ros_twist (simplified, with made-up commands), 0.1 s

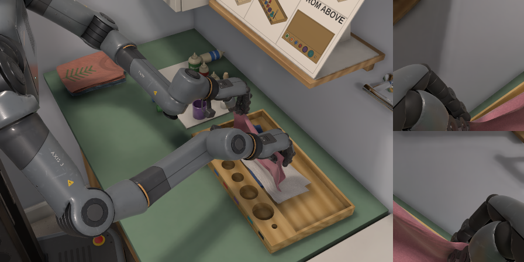R 679 -206 125, 36 8 -93, 91 19 37, 0, tips 16 38 124, 24 51 125, 6 50 125, -13 48 121. L 645 -28 150, 37 9 -93, -91 -19 -38, 0, tips 17 -39 123, 24 -49 124, 6 -49 123, -13 -47 121. Camera 261 -930 991, 19 70 -69, 96 -27 -1

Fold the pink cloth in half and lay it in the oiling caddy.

right_twist: {linear: {x: -0.014, y: -0.002, z: -0.034}, angular: {x: 0.00, y: 0.00, z: 0.00}}
right_gripper: {position: 0.000}
right_thumb: {thumb_x: 0.000, thumb_y: 0.000, thumb_z: 0.000}
right_index: {index_x: 0.000, index_y: 0.000, index_z: 0.000}
right_middle: {middle_x: 0.000, middle_y: 0.000, middle_z: 0.000}
right_ring: {ring_x: 0.000, ring_y: 0.000, ring_z: 0.000}
left_twist: {linear: {x: -0.006, y: -0.002, z: -0.018}, angular: {x: 0.00, y: 0.00, z: 0.00}}
left_gripper: {position: 0.000}
left_thumb: {thumb_x: 0.000, thumb_y: 0.000, thumb_z: 0.000}
left_index: {index_x: 0.000, index_y: 0.000, index_z: 0.000}
left_middle: {middle_x: 0.000, middle_y: 0.000, middle_z: 0.000}
left_ring: {ring_x: 0.000, ring_y: 0.000, ring_z: 0.000}
